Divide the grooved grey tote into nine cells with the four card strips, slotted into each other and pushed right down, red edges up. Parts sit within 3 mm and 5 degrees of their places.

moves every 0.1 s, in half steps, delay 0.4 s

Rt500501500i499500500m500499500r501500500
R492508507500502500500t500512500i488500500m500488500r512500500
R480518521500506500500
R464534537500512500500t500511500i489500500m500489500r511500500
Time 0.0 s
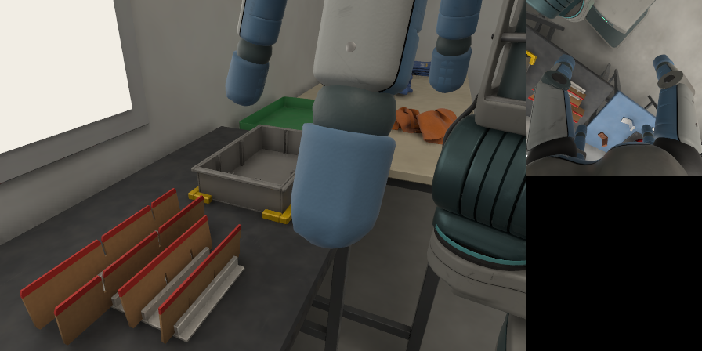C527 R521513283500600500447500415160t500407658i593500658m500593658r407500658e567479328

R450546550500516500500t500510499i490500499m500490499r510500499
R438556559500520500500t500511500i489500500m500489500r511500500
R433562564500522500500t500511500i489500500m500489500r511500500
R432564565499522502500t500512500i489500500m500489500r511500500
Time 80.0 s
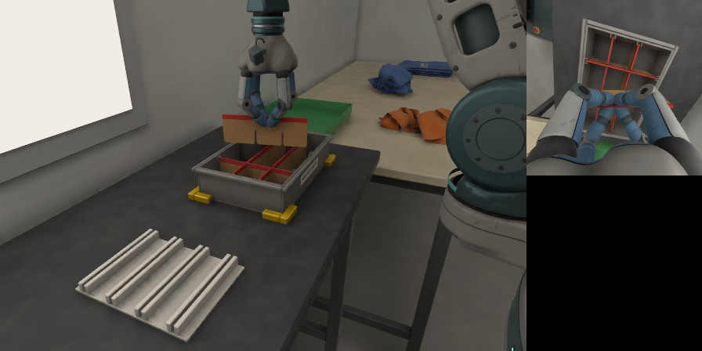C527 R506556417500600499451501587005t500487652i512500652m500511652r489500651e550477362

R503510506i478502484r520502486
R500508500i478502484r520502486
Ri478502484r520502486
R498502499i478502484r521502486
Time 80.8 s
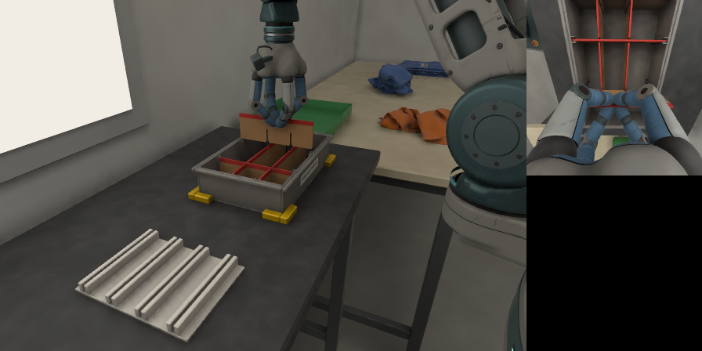C527 R510560425500600500465500594005t500487652i512500652m500511652r489500651e550480368

R502500501i477503484m501478484r521503485
R502502501499498502500i477503484m501478484r521503485
R502506501i477503484m501478484r521503485
R500512500i477503484m501478484r521503485
R500516500i477503484m501478484r521503485
R500518500i477503484m501478484r521503485
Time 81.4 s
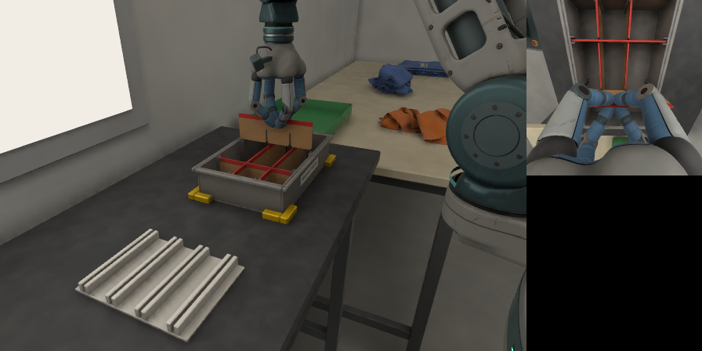C527 R510561425500600500465500594005t500487652i512500652m500511652r489500651e550480368

R502524501i477503484m501478484r521503485
R502530501i477503484m501478484r521503485
R500532500499500502500i477503484m501478484r521503485
R502534501498500504500i477503484m501478484r521503485
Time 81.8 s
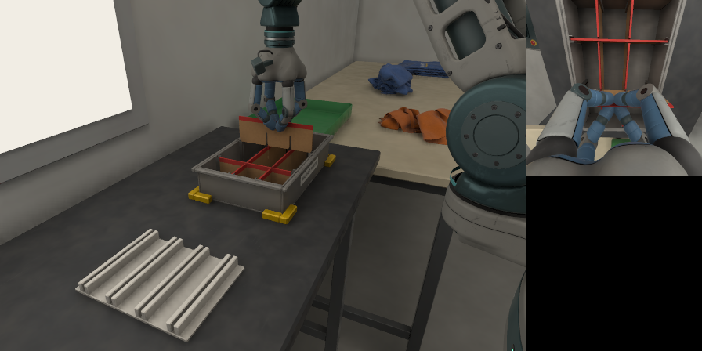C527 R510563426499600499465500593005t500487652i512500652m500511652r489500651e550481369

R502534501i477503484m501478484r521503485
R502534501i477503484m501478484r521503485
R500532500499500502500i477503483m501478484r521503485
R500526500t500507496i477503483m501478484r521503485
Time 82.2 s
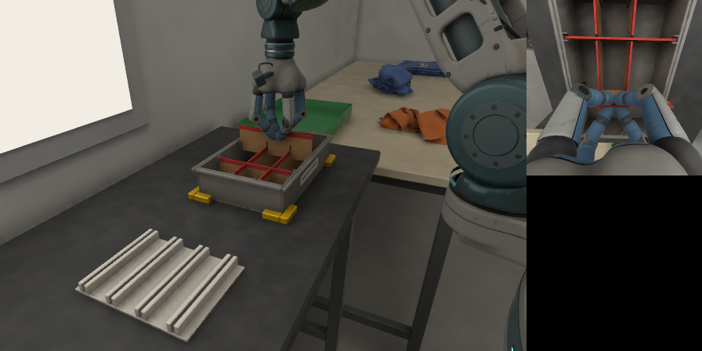C527 R510569426499600499464501593005t500487652i512500652m500511652r489500651e550482370

R502518501i477503483m501478484r521503485
R500512500i477503483m501478484r521503485
Ri477503484m501478484r521503485
Ri477503483m501478484r521503485
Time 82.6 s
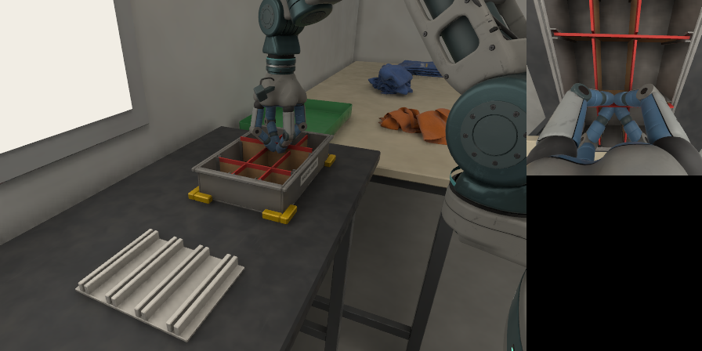C527 R510576426498600498464501593005t500487652i512500652m500511652r489500651e549484372

Ri477503483m501478484r521503485
Ri477503483m501478484r521503485
Ri477503483m501478484r521503485
R500504500498500499500t500505497i482502488m501483488r516502489
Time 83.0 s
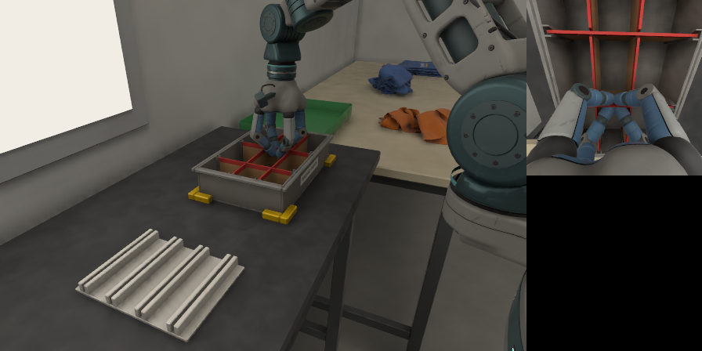C527 R510578426497600498465501594005t500487652i512500652m500511651r489500651e549484372

Rt500502499i494501496m500494496r506501496
Rt500499500i501500500m500501500r499500500
Rt500497500i503500500m500503500r497500500
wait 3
Rt500498501m500503501
hold
Ri501500501m500504502
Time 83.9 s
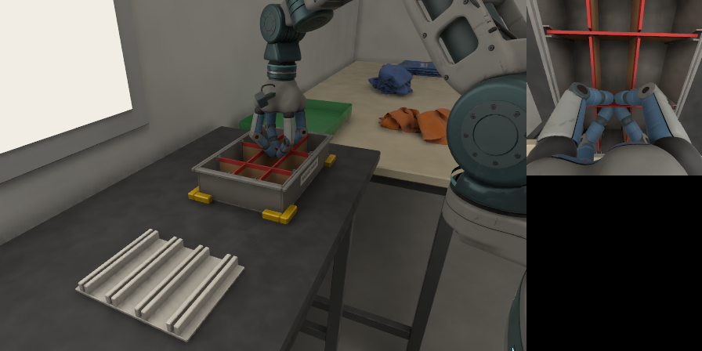C527 R510578426497600498465501594008t500485652i514500652m500512651r487500651e549484372

hold
Rt500497502r499500501
Rt500495502i504500501m500507503r497500501
Rt500494502r496500501
Ri505500501m500508503
Rr496500501
R498506499t500495502m500508503
Rm500508503
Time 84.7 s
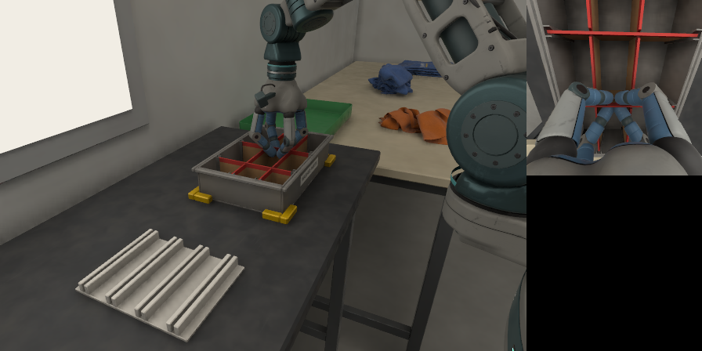C527 R510578426497600498465501594010t500484652i515500652m500513651r486500652e549484373

Rt500494502i505500502m500509504
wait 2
Rt500486505i514500505m500519507r488500505
Rt500481506i519500506m500525508r482500506
Rt500478507i523500507m500529509r478500507
Rt500475507i525500508m500532509r477500507
Rt500474507i528500508m500535509r476500507
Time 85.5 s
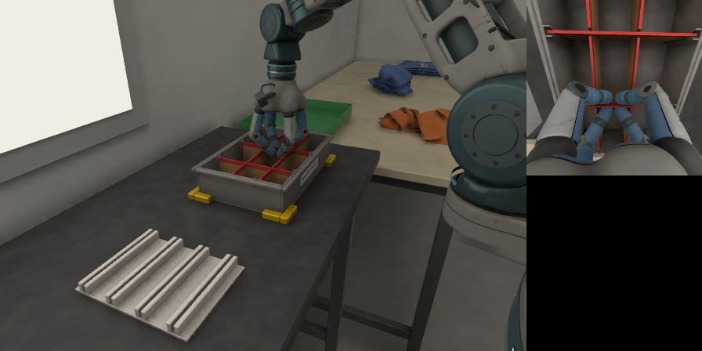C527 R510578426497600498465501594012t500483652i516500651m500514651r485500651e549484373

Rt500473507i530500508m500537509r474500507
Rt500472507i532500508m500539509r474500507
Rt500471507i533500508m500541509r473500507
Rt500471507i535500509m500543509r473500507
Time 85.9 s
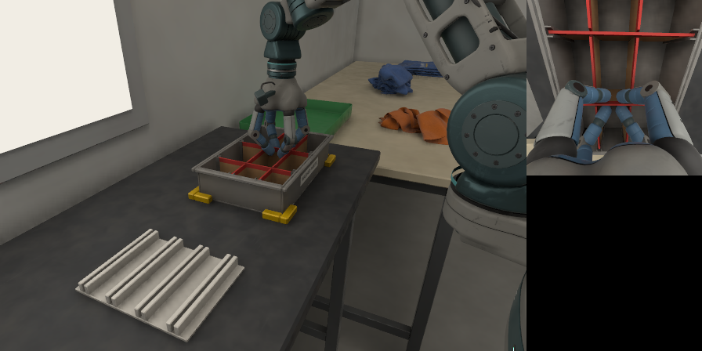C527 R510577426497600498465501594021t500478653i519500653m500518652r479500654e549484372

Rt500470506i536500508m500544508r472500506
R499516497t500470506i538500508m500546507r472500506
R499504497t500479506i529500508m500536508r479500505
R499488497t500495502i507500503m500509504r498500501
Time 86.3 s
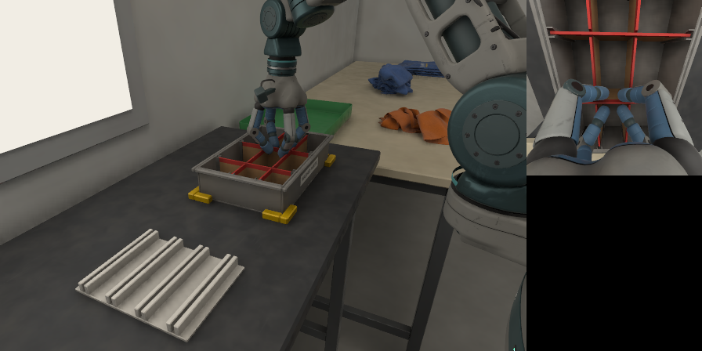C527 R510575426497600498465500594028t500474655i522500654m500521653r475500656e549483372

R499470497t500502500i498500500m500499501r506500498
R503442495t500499499i501500499m500501500r503500498
R508418489503498499500t500488501i513500502m500514502r490500501
R514410483t500478501i525500502m500526502r475500502
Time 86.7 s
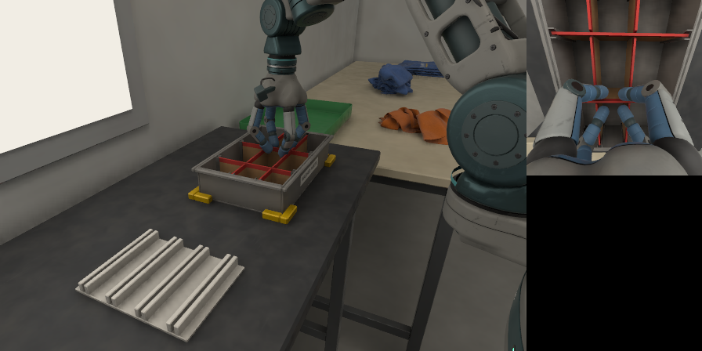C527 R510574426498600498466501594031t500473657i523500656m500523655r473500657e550483372

R515408476501500498500t500478501i526500502m500526502r474500502
R521414475m500518500
R521424475499500497500r491500500
R515444481499500497500t500498500
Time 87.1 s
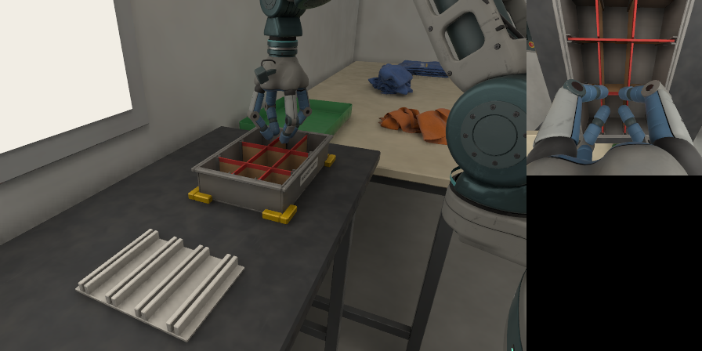C527 R511562424498600499464500593042t500467657i529500656m500529657r472500656e553479366

R510462485
R507480492
R504490497
hold
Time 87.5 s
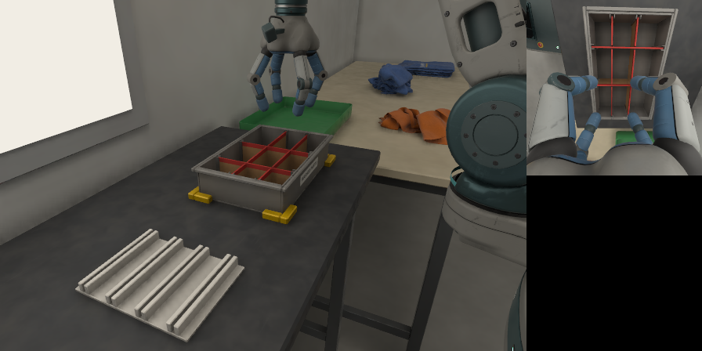C527 R515545419499600499465500594082t500449658i550500658m500551658r450500658e557474360

hold
hold
hold
hold
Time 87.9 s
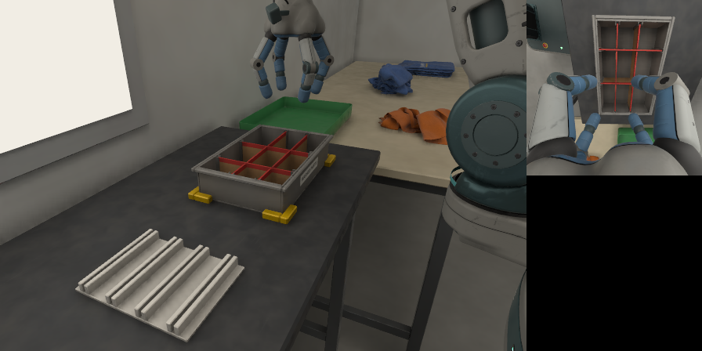C527 R516541418499600499465500594083t500449658i551500658m500551657r449500658e558474359

hold
hold
hold
hold
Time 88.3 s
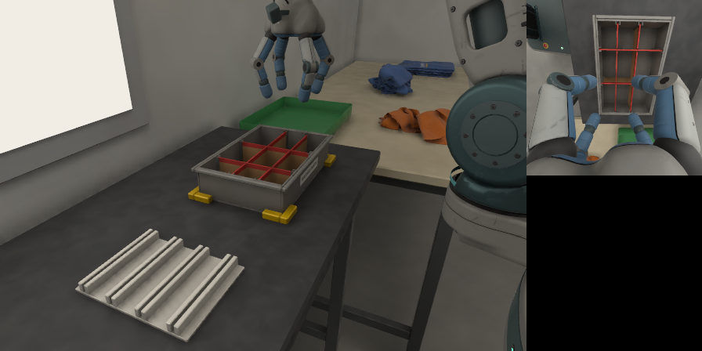C527 R516541418499600499465501594083t500449658i551500658m500551657r449500658e558474359

hold
hold
hold
hold
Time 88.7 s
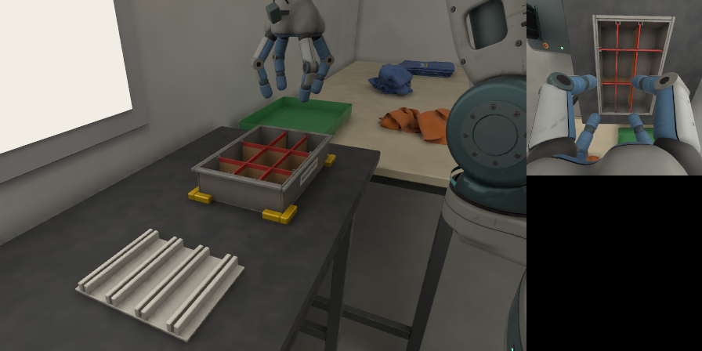C527 R516541418499600499465501594083t500449658i551500658m500551657r449500658e558474359

done
